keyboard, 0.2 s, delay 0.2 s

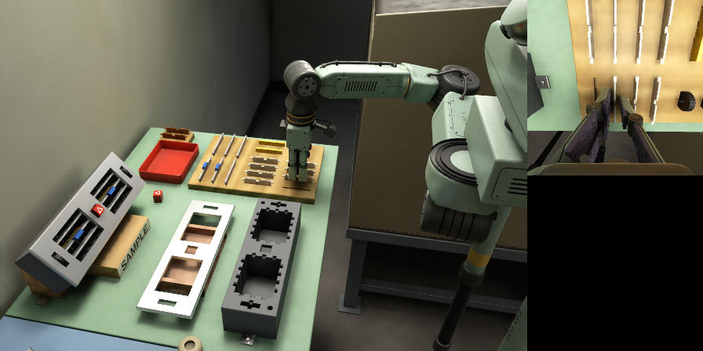R 76 676 904, 0 100 0, 21 0 98, 14. Base. Camera 706, -1 61 80, 100 2 0

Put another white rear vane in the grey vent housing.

-
